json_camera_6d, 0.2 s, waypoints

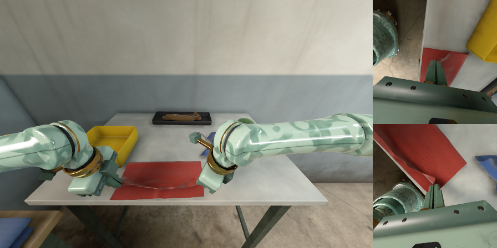R 50 176 389, -24 68 70, 48 -54 69, 2. L -213 181 380, 14 69 71, 0 -71 70, 2. Base. Head 0 32. Camera 1242, 0 -85 -52
{"right": {"position": [0.050, 0.176, 0.389], "rotation": [-0.843, -0.502, 0.192, 0.479, -0.540, 0.692], "gripper": 0.002}, "left": {"position": [-0.213, 0.181, 0.380], "rotation": [-0.991, 0.097, 0.095, -0.003, -0.713, 0.701], "gripper": 0.002}, "base": [0.000, 0.000, 0.000], "head": [0.000, 0.551]}

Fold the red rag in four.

{"right": {"position": [0.050, 0.192, 0.388], "rotation": [-0.843, -0.502, 0.192, 0.479, -0.539, 0.693], "gripper": 0.001}, "left": {"position": [-0.213, 0.198, 0.380], "rotation": [-0.991, 0.097, 0.095, -0.002, -0.711, 0.703], "gripper": 0.004}, "base": [0.000, 0.000, 0.000], "head": [-0.002, 0.551]}
